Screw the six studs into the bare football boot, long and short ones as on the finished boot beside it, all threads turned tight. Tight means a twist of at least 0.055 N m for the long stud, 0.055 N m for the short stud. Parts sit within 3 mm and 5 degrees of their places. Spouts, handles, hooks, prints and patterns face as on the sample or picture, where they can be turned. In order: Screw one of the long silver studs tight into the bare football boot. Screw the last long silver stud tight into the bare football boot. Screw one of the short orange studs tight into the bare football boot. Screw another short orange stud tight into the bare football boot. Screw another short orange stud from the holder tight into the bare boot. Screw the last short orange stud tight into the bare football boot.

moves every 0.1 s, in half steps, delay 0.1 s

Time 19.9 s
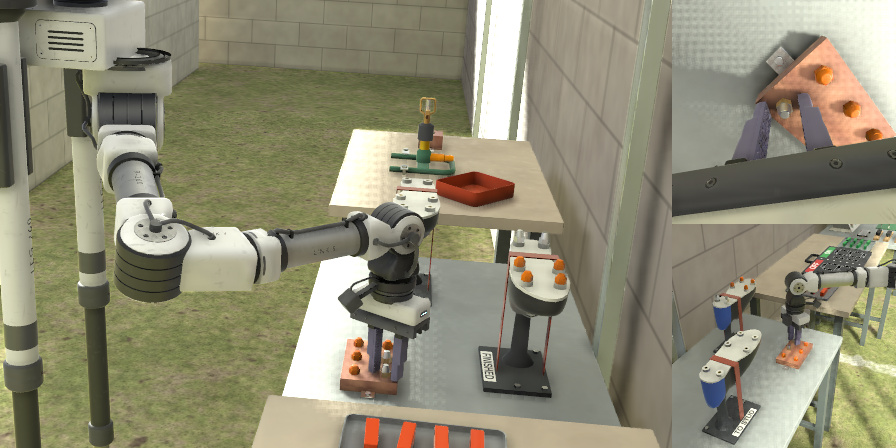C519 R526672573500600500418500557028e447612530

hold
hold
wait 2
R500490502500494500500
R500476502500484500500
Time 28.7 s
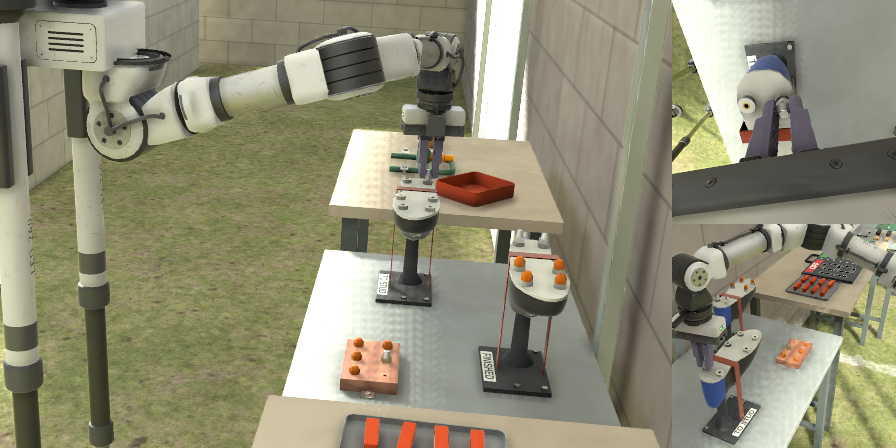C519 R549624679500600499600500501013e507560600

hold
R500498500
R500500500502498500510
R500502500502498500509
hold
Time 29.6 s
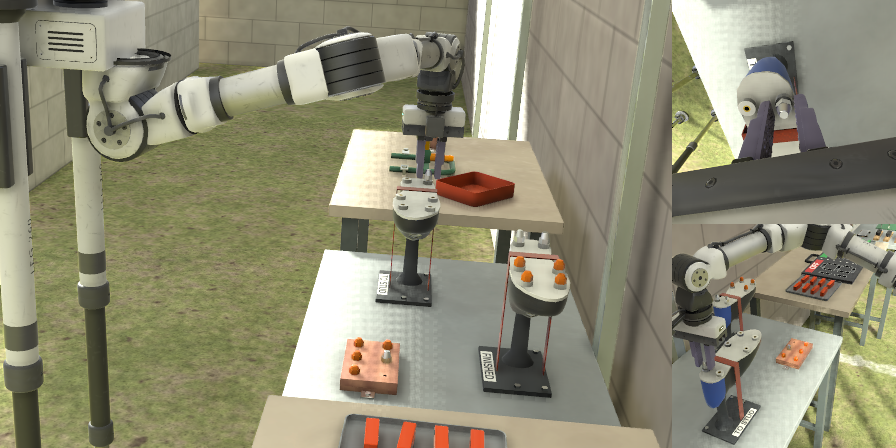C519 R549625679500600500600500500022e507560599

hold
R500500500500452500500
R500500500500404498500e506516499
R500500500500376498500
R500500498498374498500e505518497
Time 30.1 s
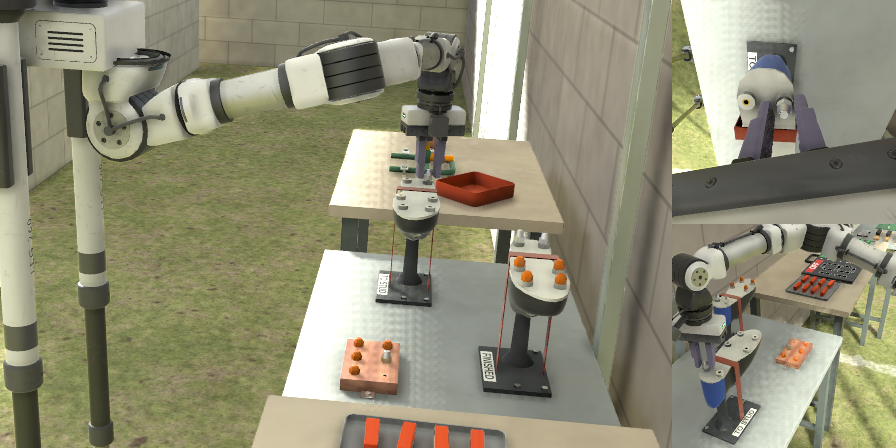C519 R549625679500600500591500540022e508563599

R500500498500374498500
R500500500500374500500e504518499
R500500500500374500500
R500500500500374498500e504514501
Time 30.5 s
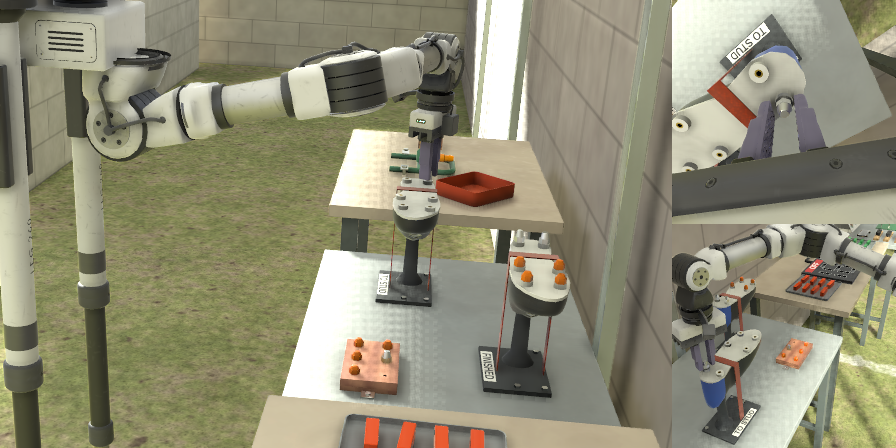C519 R549625679500600500528500596022e509567598

R500500500500374498500
R502500500500372498500e504516501
R500500500500372498500
R500500500500374498500e502514498
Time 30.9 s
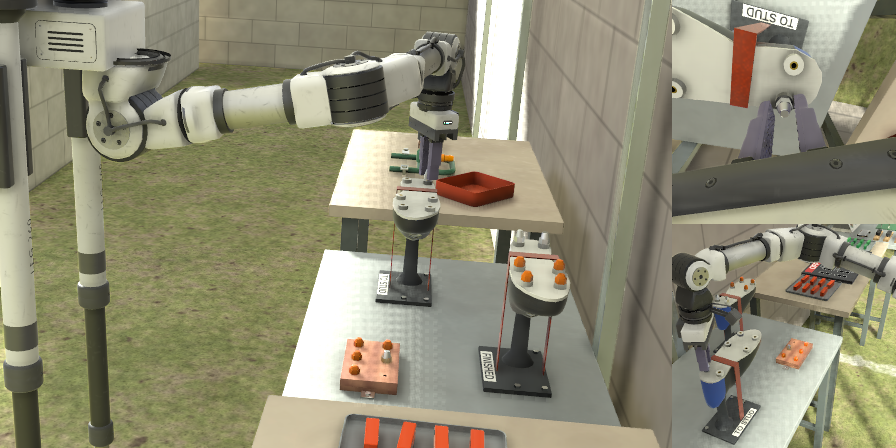C519 R549624679500600500454500589022e510570598

R500500500500374498500
R500500500500374498500e502510500
R500500500500374498500
R500500500500374498500e502506502
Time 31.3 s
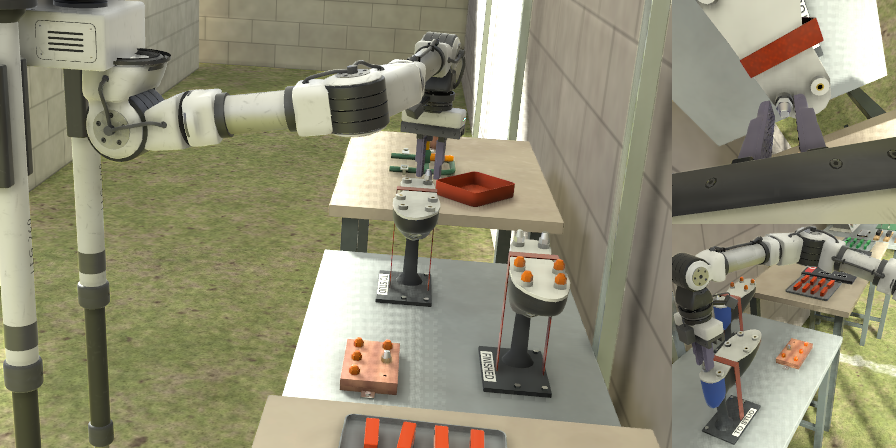C519 R549625679500600501402500522022e511573598

R500500500500372498500
R500500500498372498500e502508502
R500500500500374498500
R500500500500374498500e502506502
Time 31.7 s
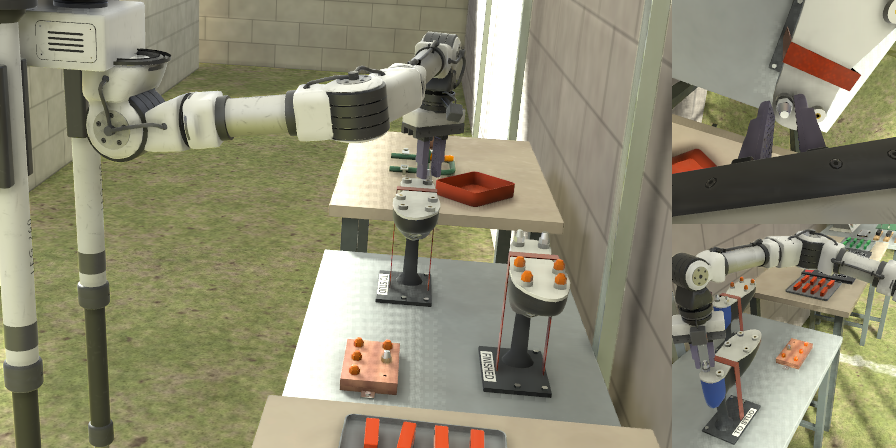C519 R549624679500600500428500431022e511576598

R500500500500374498500
R500498500500374498500e502506502
R500500500500374500500
R500500498500380498478e500506498
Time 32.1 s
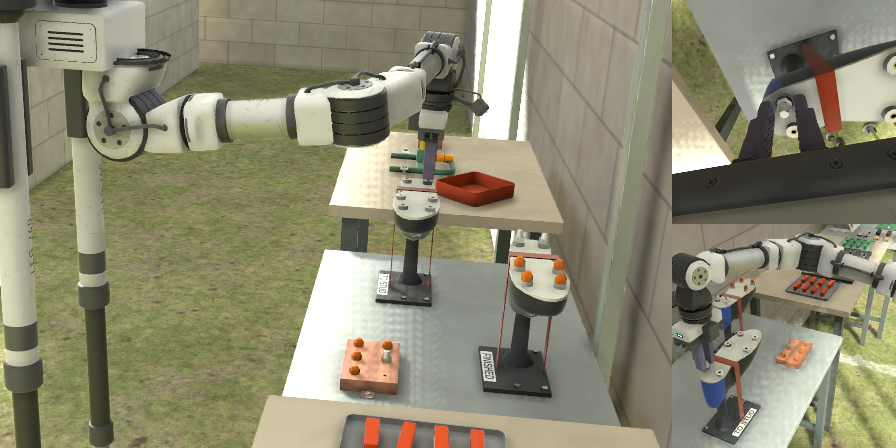C519 R549624679500600500495500400022e511578598

R500502500500420498500
hold
hold
hold
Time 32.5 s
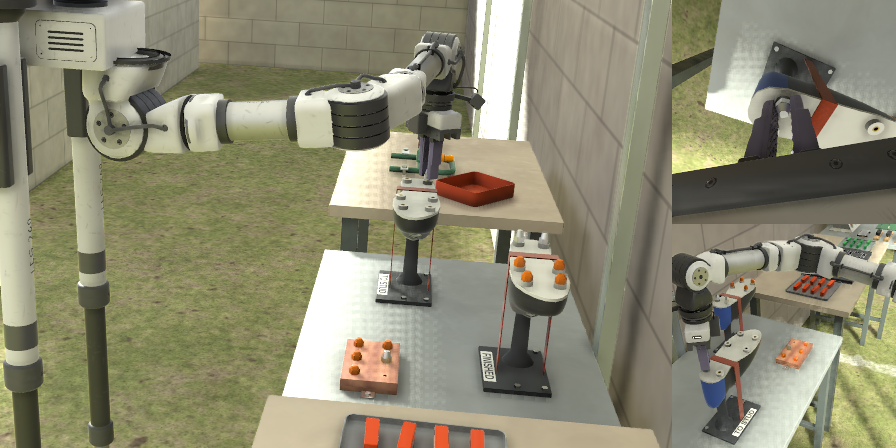C519 R549624679500600500550500414013e511579599

hold
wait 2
R500500498500548500500e500494500
R500500498500596502500
R500500498500624502500e500488502
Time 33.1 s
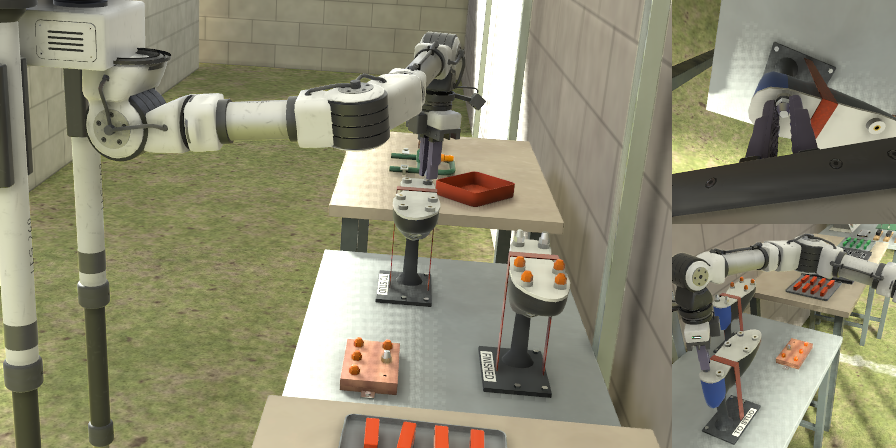C519 R549624679500600500532500405013e511578598

R500500498500628502500
R500500498499628504500e498488500
R500500498499628504500
R500498500499626504500e499488504
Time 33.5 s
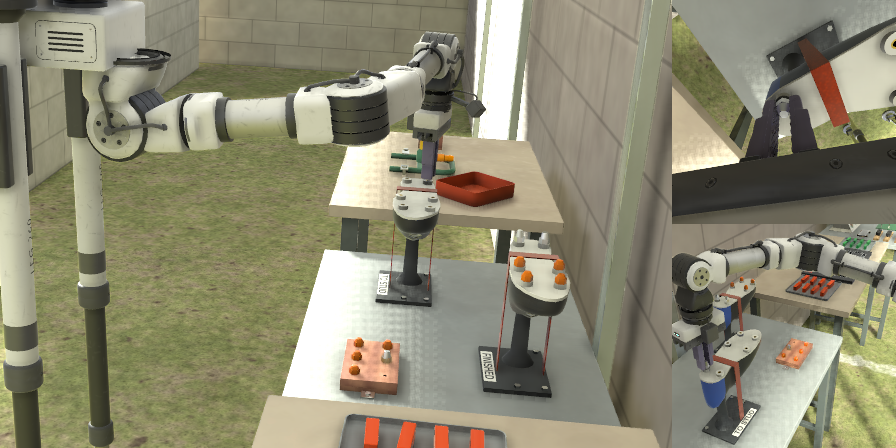C519 R549624679501600500448500414013e511576598

R500498500499626504500
R500498500501626504500e498486500
R500498498501628504500
R500498500501628504500e498482502
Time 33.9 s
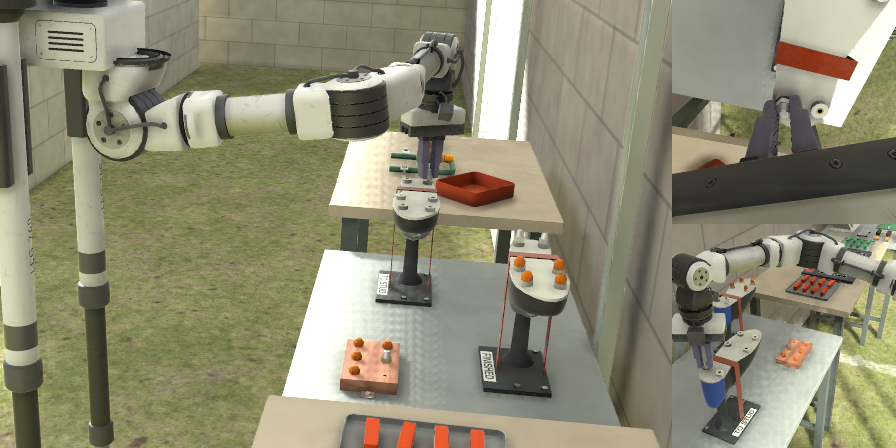C519 R549624679501600500401501484013e511574598

R500498500501626504500
R500498500501626504500
R500498500501626504500e498488502
R500498500502626502500
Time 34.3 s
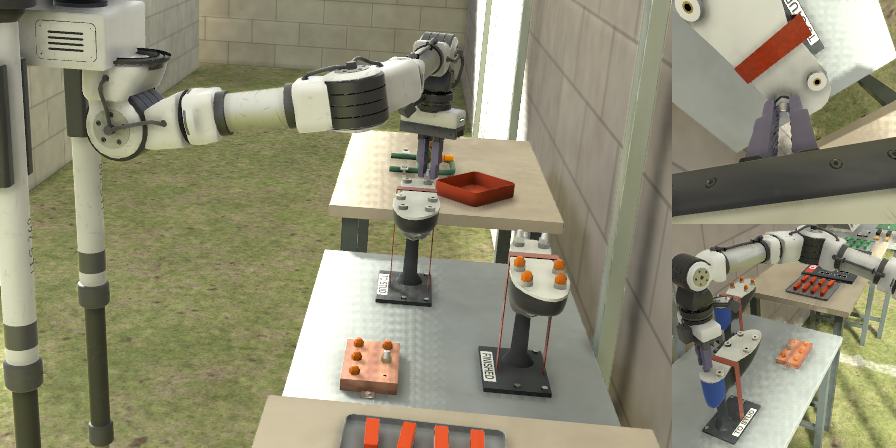C519 R549625679501600500418501557013e510572598

R500498500502626502500e496482499
R500498500502628502500
R500498500502628502500e496480501
R500498500502626502500
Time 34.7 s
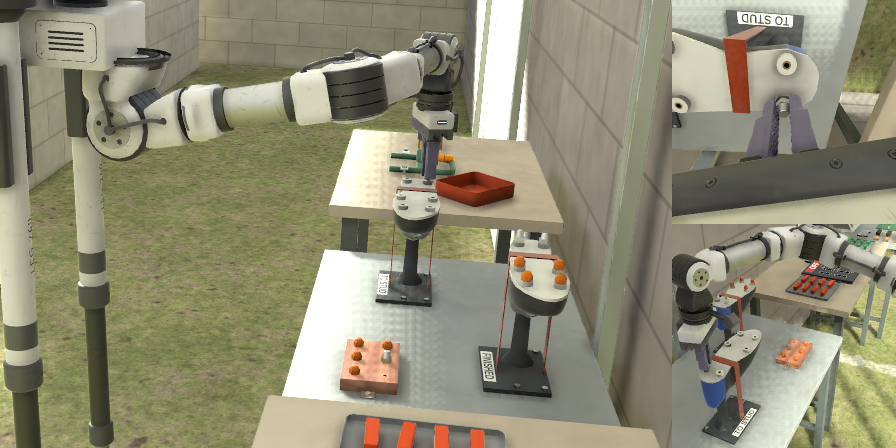C519 R549625679501600499502501600013e509567599

R500498500502626502500e494478501
R500498500502626502500
R500498500502626502500e494478501
R500498500502626502500
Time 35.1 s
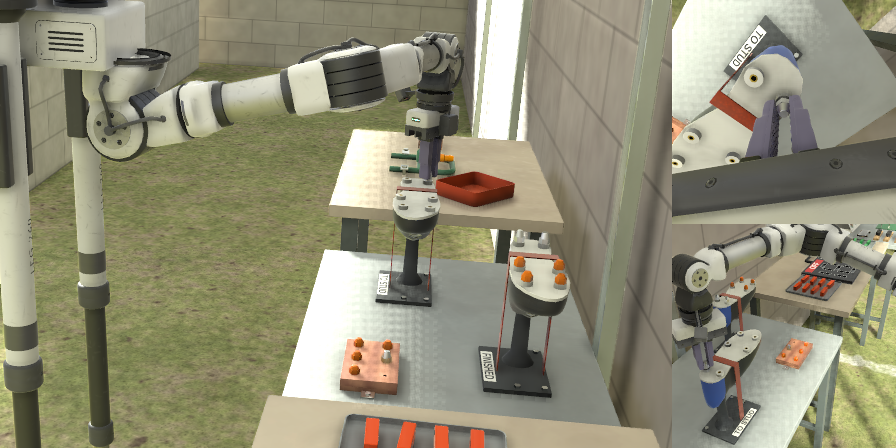C519 R549625679501600499578500563013e508563599

R500498500502620500510e494478501
R500498500502578500509
R500498500502534500500
R500498500502506500500
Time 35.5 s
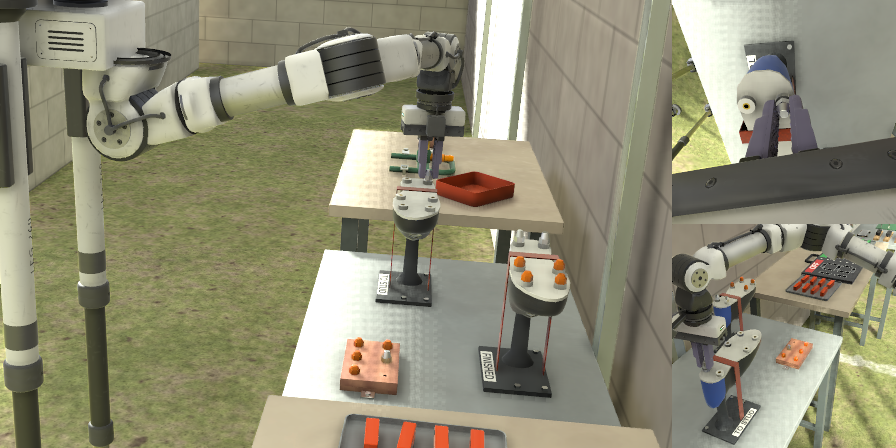C519 R549625679500600499600500503013e508561600

hold
hold
hold
hold
R500500500500452500500e502508498
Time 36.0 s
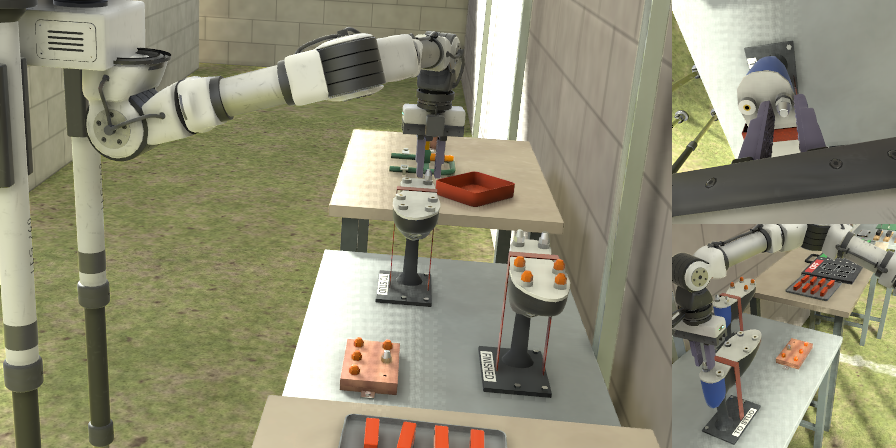C519 R549624679500600500600500500022e508561599

R500500500500402500500
R500500500500376498500e507522497
R500502500500374498500
R500500498500374498500e505518497
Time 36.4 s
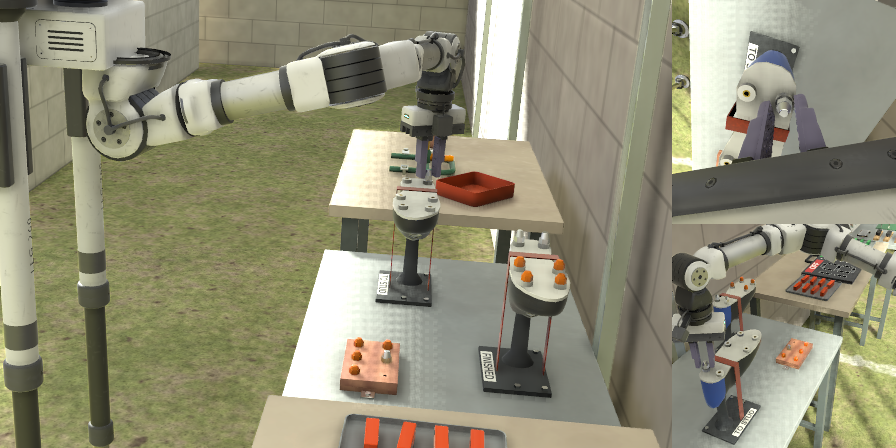C519 R549624679500600500580500559022e509565599

R500502498500374500500
R502500500500374500500e504516501
R500500500500372500500
R500500500500372498500e502512498
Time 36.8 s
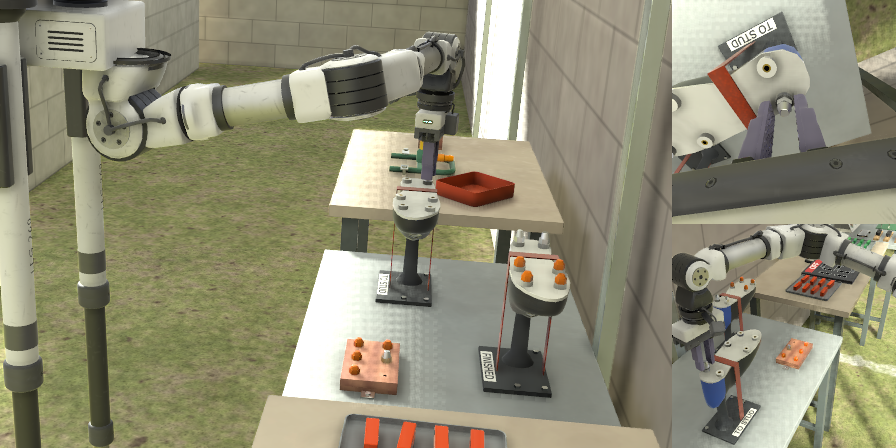C519 R549625679500600500517500599022e509568598

R500502500500374498500
R500500500500374498500e502514498
R500500500500374498500
R500500500500374498500e504512503
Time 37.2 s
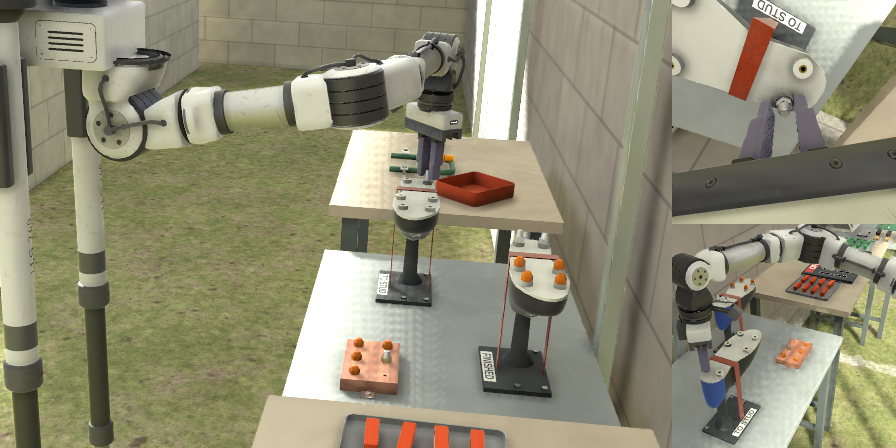C519 R549624679500600500427500569022e510572598

R500500500500374500500
R500500500500372498500e502510500
R500502500500372498500
R500500500500374498500e500508498
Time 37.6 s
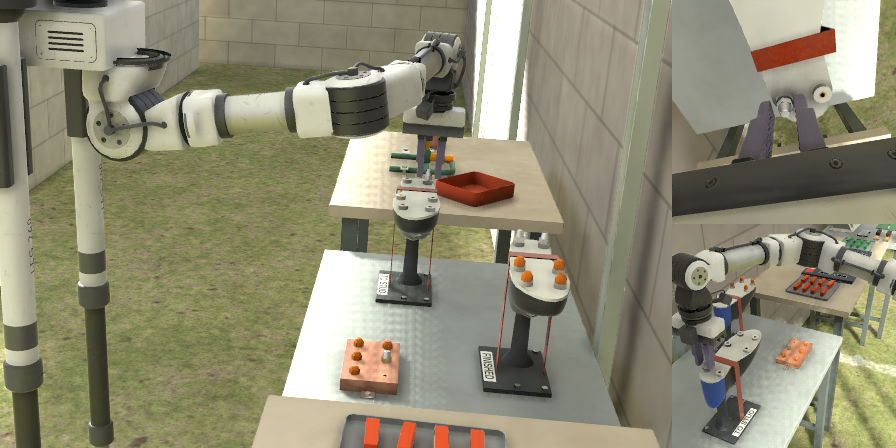C519 R549624679500600500400500499022e511574598

R500500500500374498500
R500500500500374498500e502506502
R500502500500374498500
R500500500500374498500e502506502
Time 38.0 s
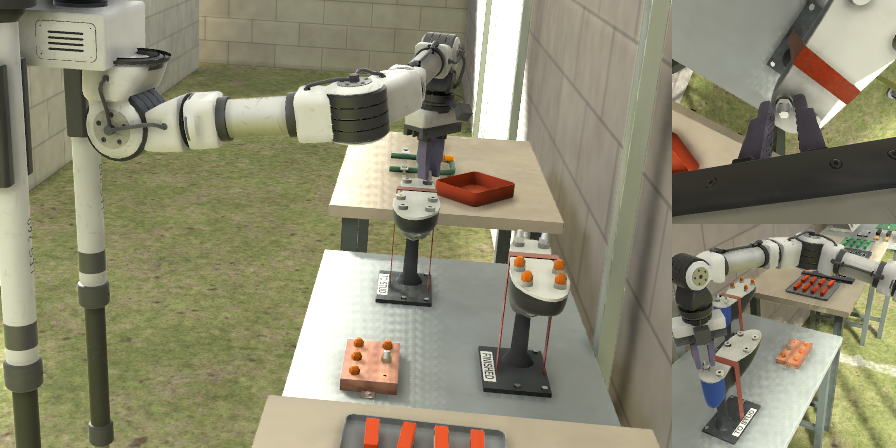C519 R549625679500600500436500423022e511576598

R500500500500372498500
R500500500500372498500e502504502
R500500500500382500478
R500500500500422500500
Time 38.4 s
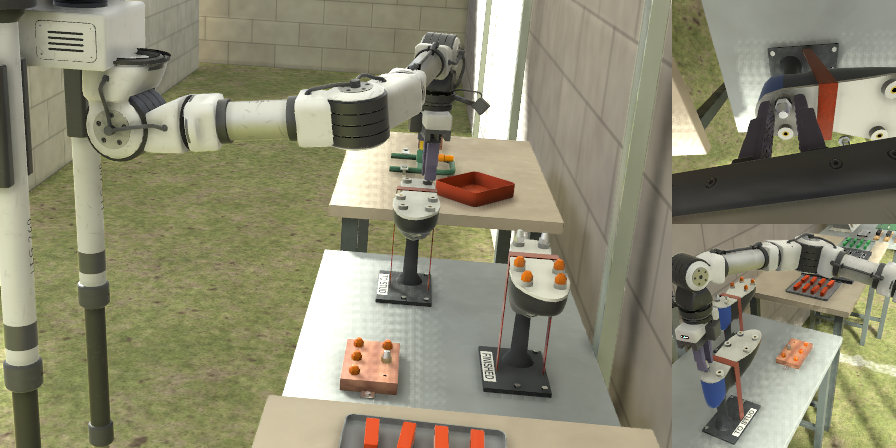C519 R549625679500600500518500402022e511578598

hold
hold
hold
hold
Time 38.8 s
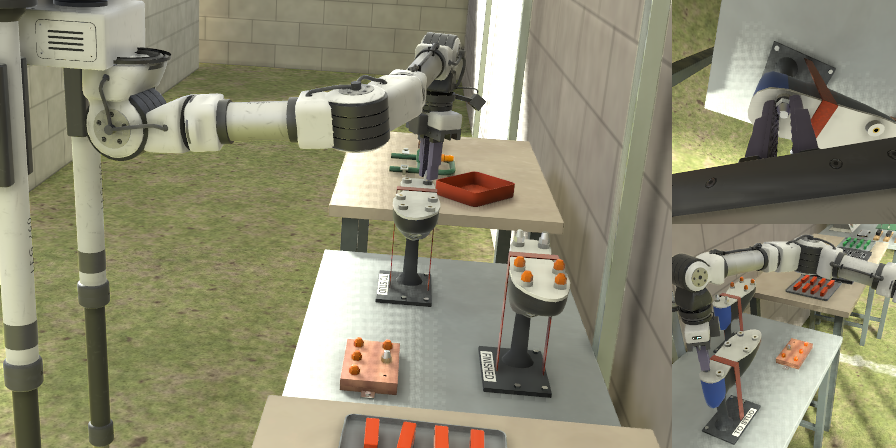C519 R549625679499600500550500414013e511579599

hold
hold
R500500498498548500500e498488500
R500500498498596500500
R500500498498624500500
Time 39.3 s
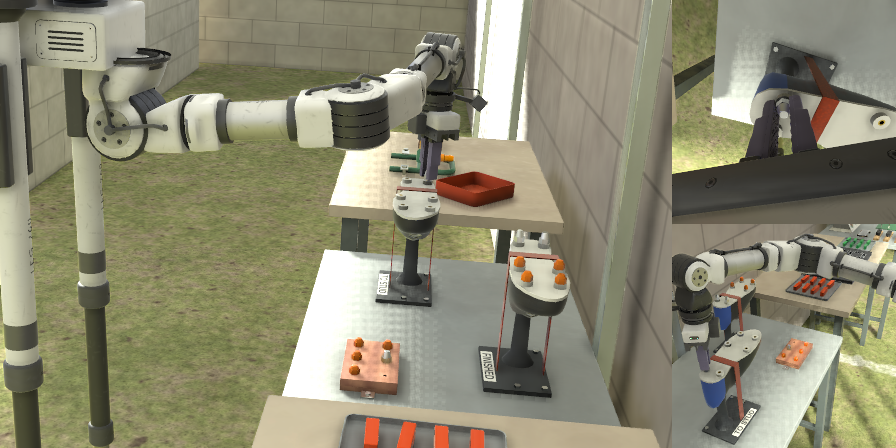C519 R549625679500600500522500402013e511578598

R500500498498626502500e500490502
R500500498500628502500
R500500498500628502500e498482500
R500500500499626504500
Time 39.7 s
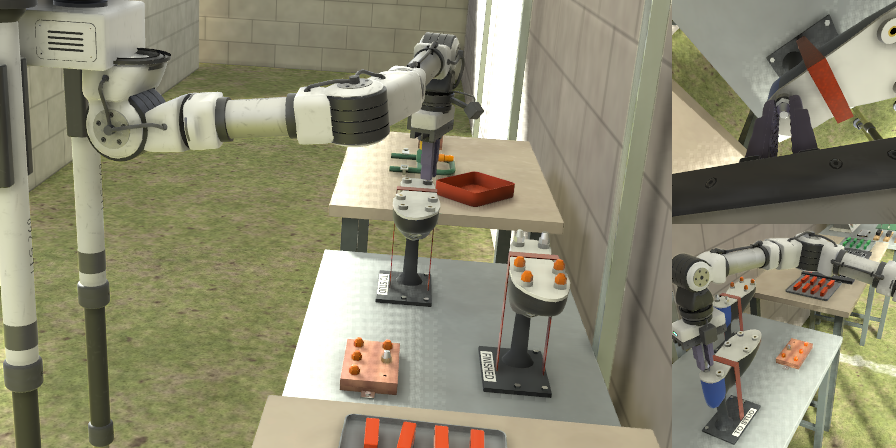C519 R549625679501600500439501420013e511576598

R500500500499626504500
R500498500499626504500e499490504
R500498500501628504500
R500498500501628504500e498482502
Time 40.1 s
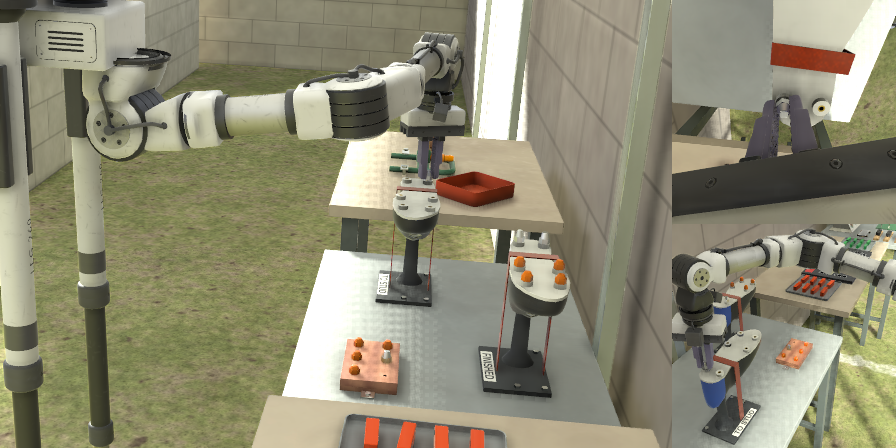C519 R549625679501600500400501495013e511574598

R500498500501626504500
R500498500501626504500e498484502
R500498500501626504500
R502498500502628502500e496484499
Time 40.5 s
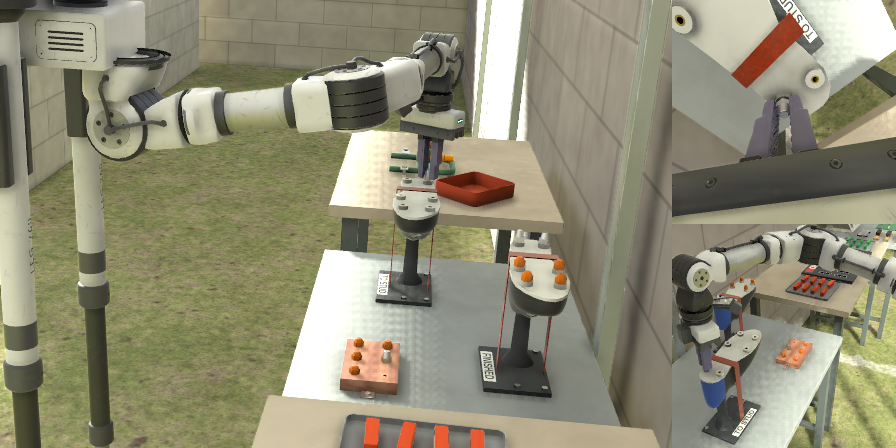C519 R549625679501600499432501573013e510571598

R502498500502628502500
R502498500502628502500e496484499
R502498500502626502500
R502498500504626503500e496480501
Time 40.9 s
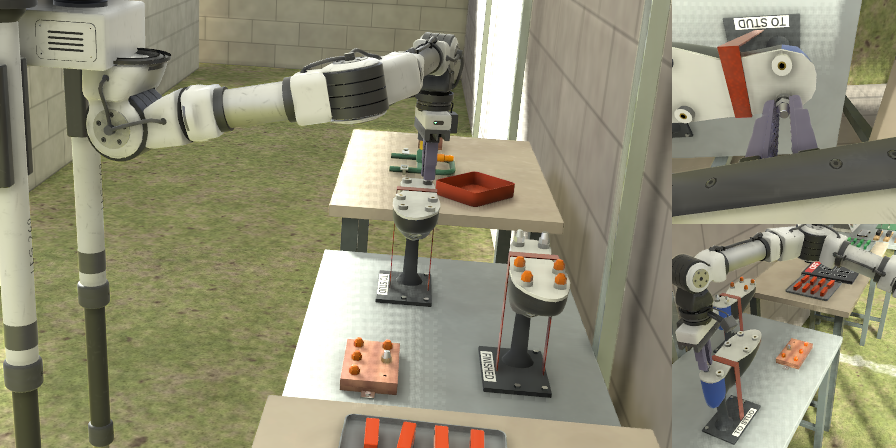C519 R549625679501600499512501599013e510568599

R502498500504626503500
R502498500502628500500e494480499
R502498500502628500500e494476501
R500498500502626500500
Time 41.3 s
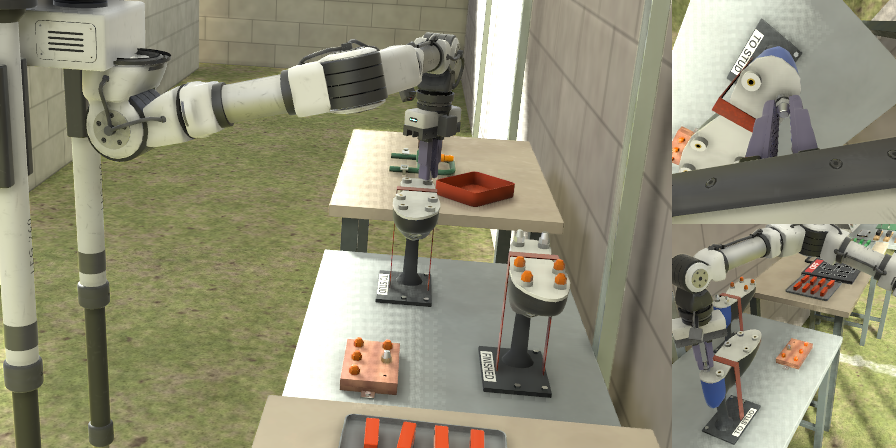C519 R549625679500600499584500554013e509564599

R500498500502618500510
R500498500502578500509e496486501
R500498500502534500500
hold
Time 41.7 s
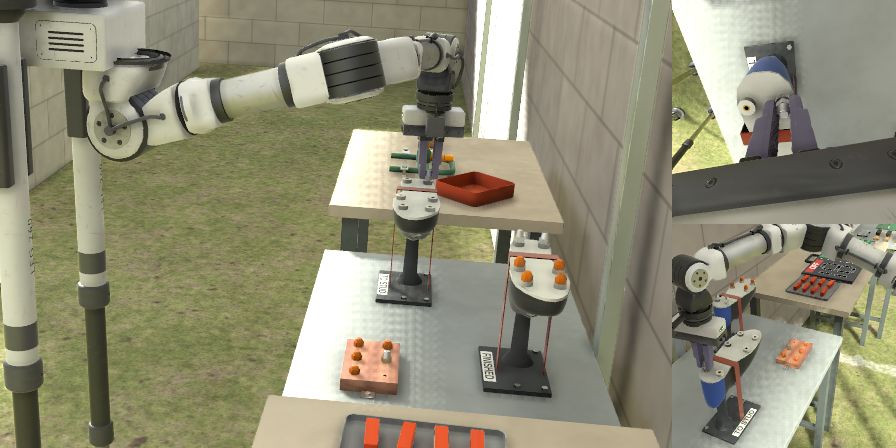C519 R549625679500600499600500501022e508561600

hold
hold
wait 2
R500500500500452500500
R500500500500402500500e506518499
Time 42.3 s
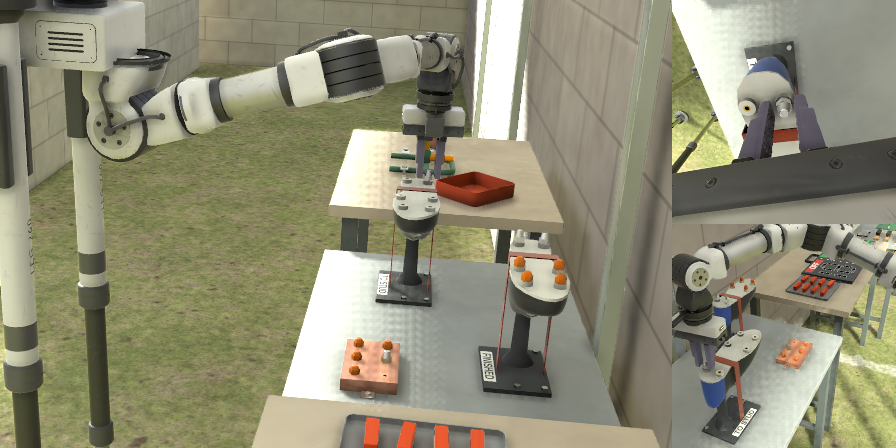C519 R549625679500600500600500502022e508562599

R502502498500376498500
R500500500500374498500e505518497
R500502500500374498500
R500500500500372498500e504516499
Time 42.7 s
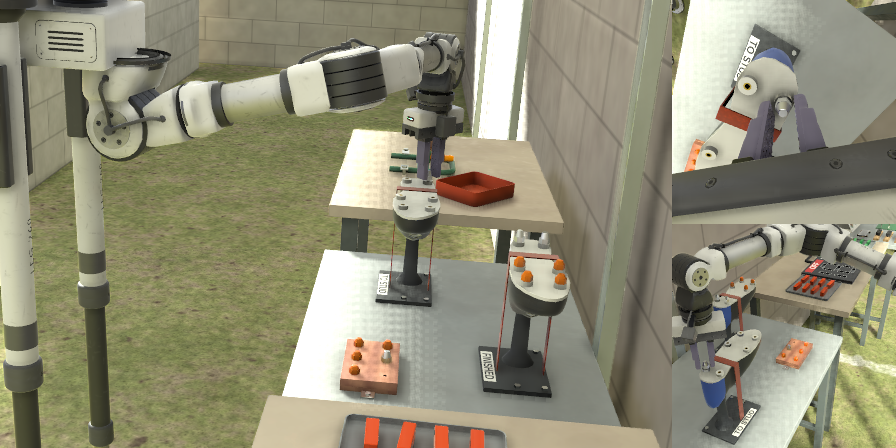C519 R549625679500600500565500576022e509566598

R500500498500374498500
R500500500498374498500e504514501
R500500500498374498500
R500500502500372500500e504514503
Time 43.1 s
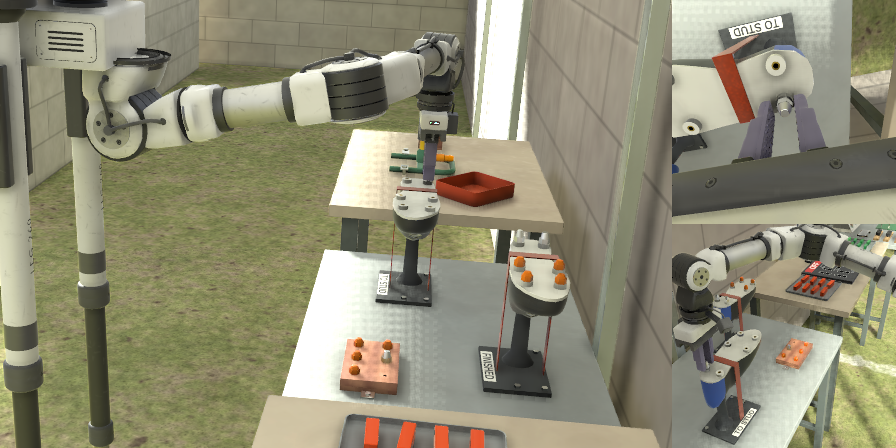C519 R549625679501600500495500600022e510569598

R500500500500374500500
R500500500500374498500e502510500
R500502500500374498500
R500500498500372498500e504512503
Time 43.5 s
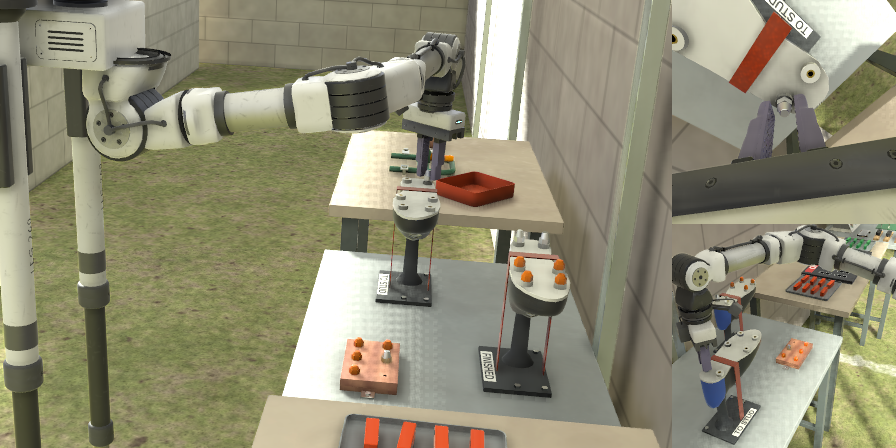C519 R549625679500600500420500561022e510572598

R500500500500374500500
R500500500500374498500e502510500
R500502500500374498500
R500500498500372498500e502504502
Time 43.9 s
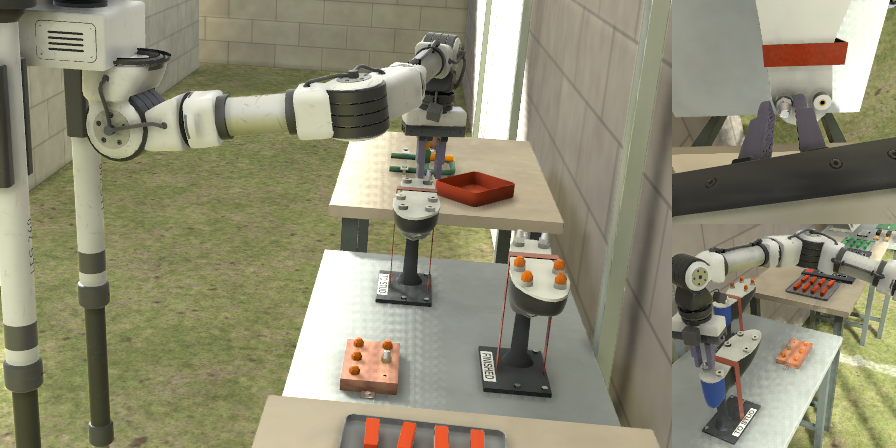C519 R549625679500600500402500478022e511575598

R500500500500372498500
R500500502500374498500e502508502
R500500500500374498500
R500500500500374498500e502506502
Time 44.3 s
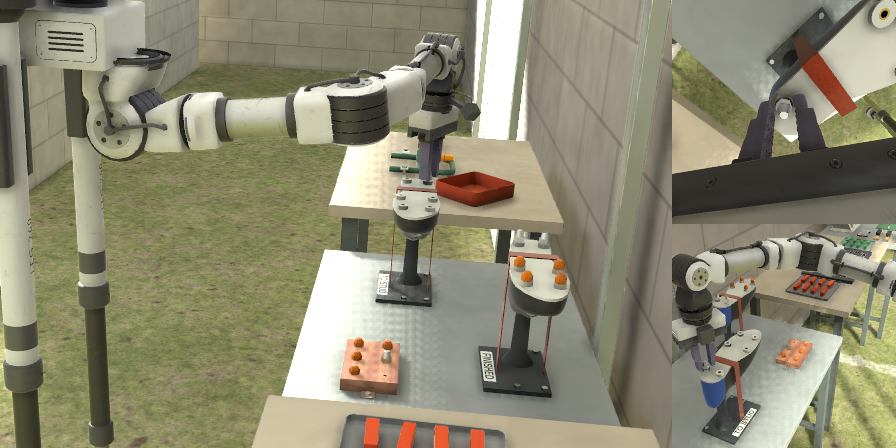C519 R549625679500600500455500411022e511577598

R500502500500374498500
R500500500500382498478e500500500
R500500500500422500500
R500500500500466500500
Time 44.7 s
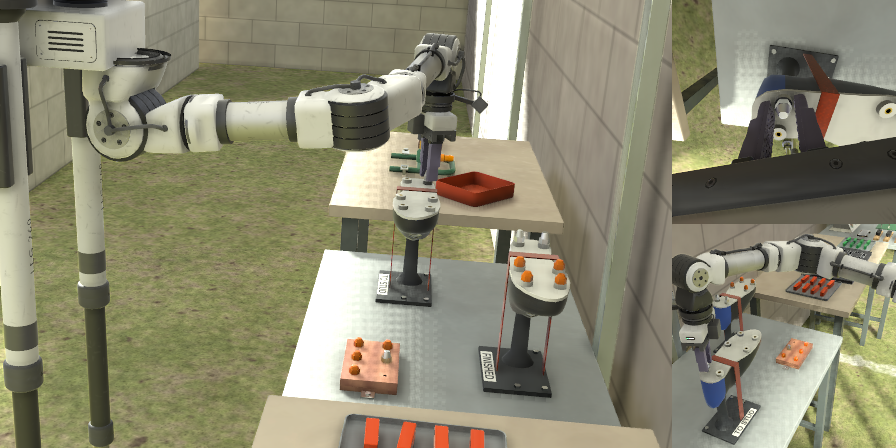C519 R549625679500600500545500411022e511578598

hold
hold
hold
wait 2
R500500498500546500500
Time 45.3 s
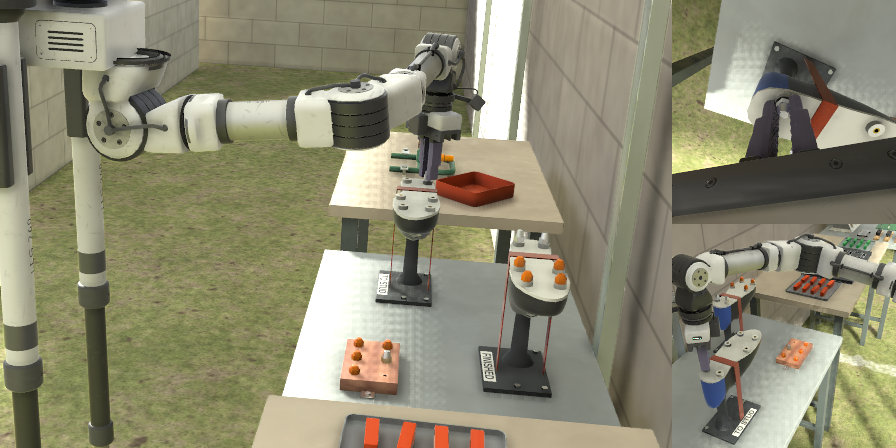C519 R549625679500600500551500414013e511578599

R500500498500590500500
R500500498500616502500e498490498
R500500498500618502500
R500500498500618502500
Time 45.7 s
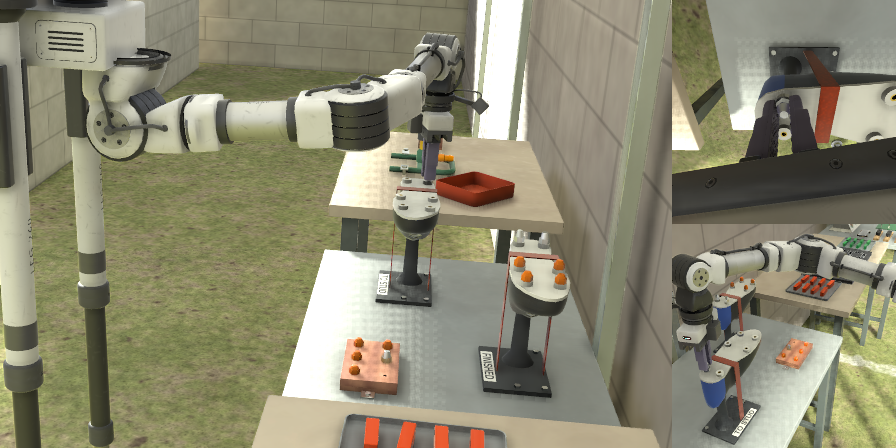C519 R549625679500600500504500400013e511578598

R500500498500618502500e500490502
R500500500499618504500
R500500500499618504500e499488504
R500500500499618504500
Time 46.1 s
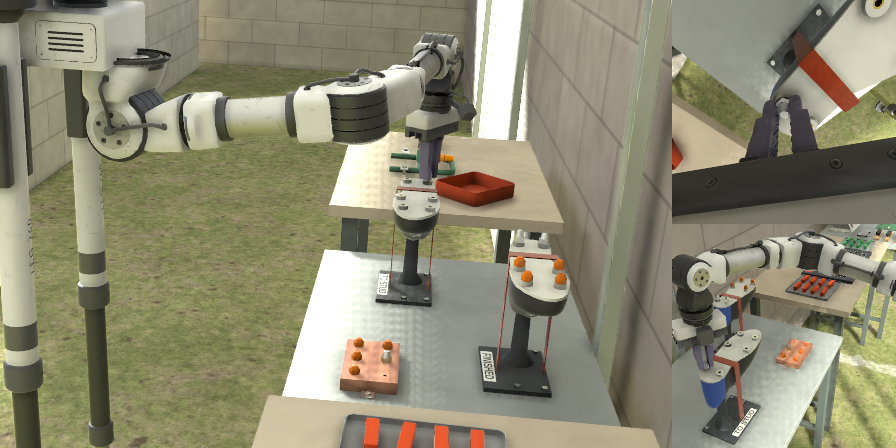C519 R549625679501600500431501428013e511576598

R500500500501618504500e498488500
R500500500501618504500
R500500500501618504500e498488500
R500500500501618504500
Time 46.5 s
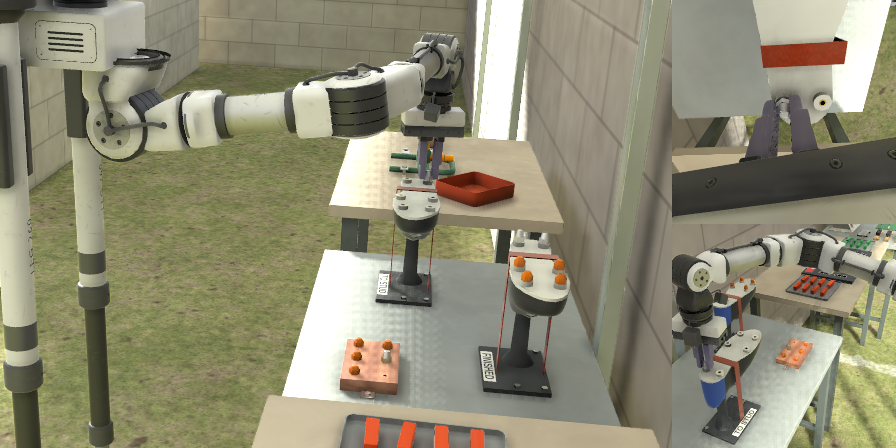C519 R549625679501600500401501511013e511573598

R500500500501618504500e498488500
R500500500501618504500
R500500500502618502500e498486502
R502500500502618502500
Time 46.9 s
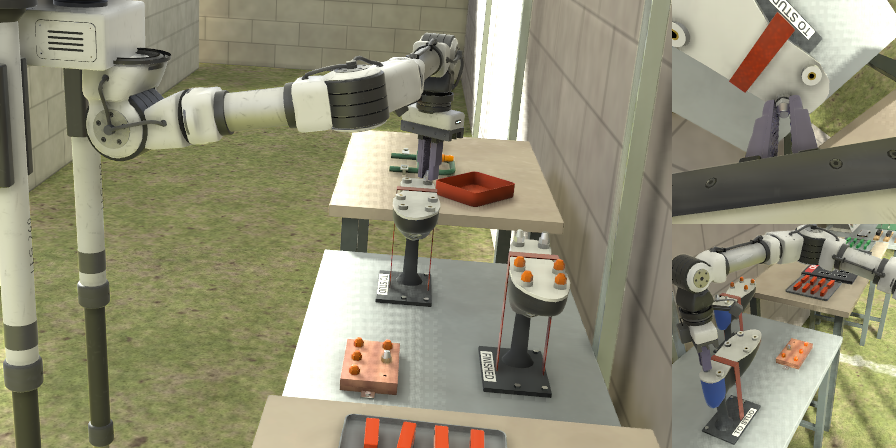C519 R549625679501600499440501580013e510571598

R502500500502614502500e496486499
R502500500502598502500
R502500500502580502500
R502500500502568502500e498492500
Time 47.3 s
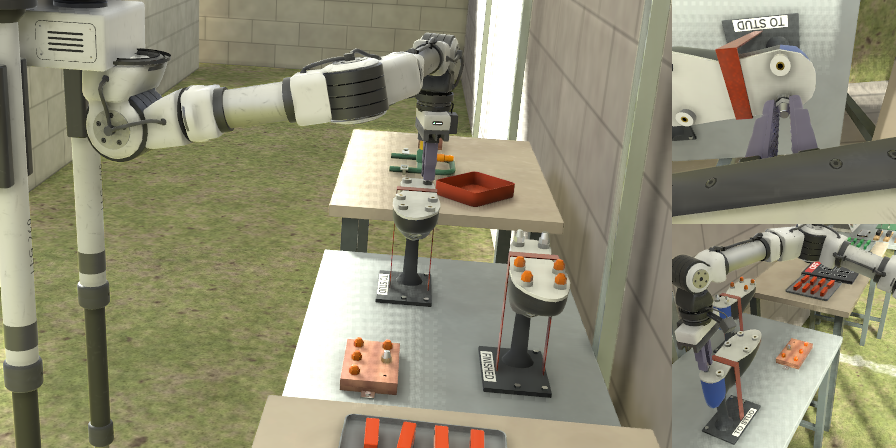C519 R549625679501600499502501600013e510569599

R502500500502566500500
R502500500502566500500
R502500500502566500500e496490497
R500500500502564500500
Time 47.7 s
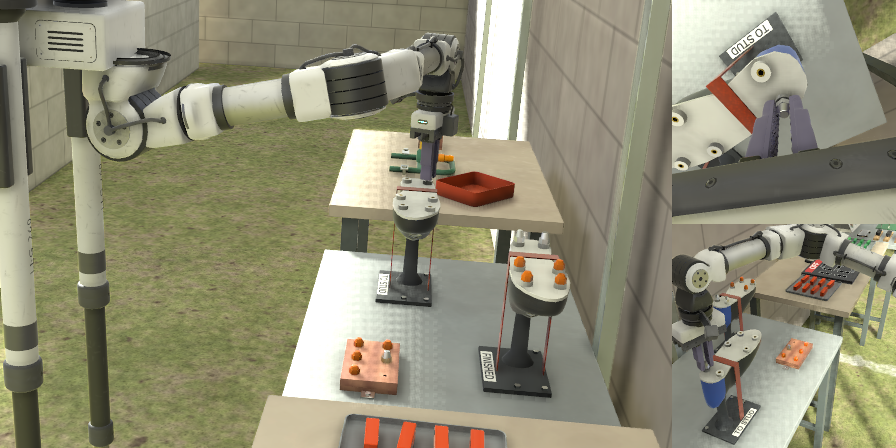C519 R549625679500600499552501586013e509567599

R500500500502564500500
R500500500502564500500e496488497
R500500500502566500500
R500500500502566500500
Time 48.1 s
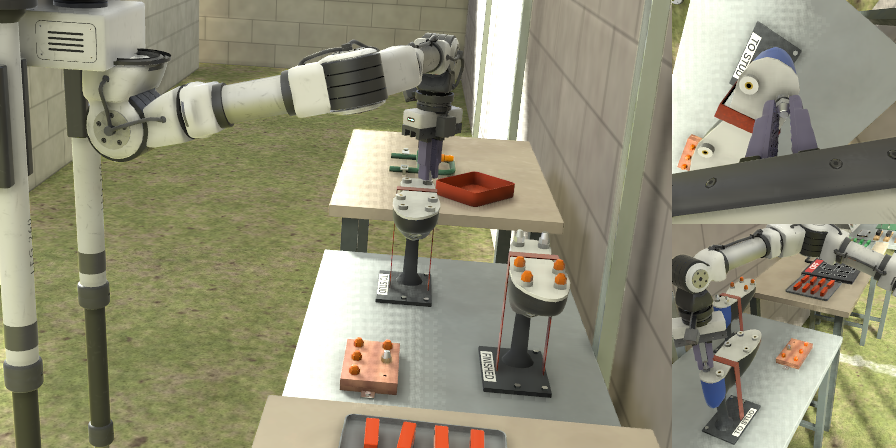C519 R549625679501600499584500555013e509564599

R500500500502564502500
R500500500502564502500e496488499
R500500500502560500510
R500500500502540500509
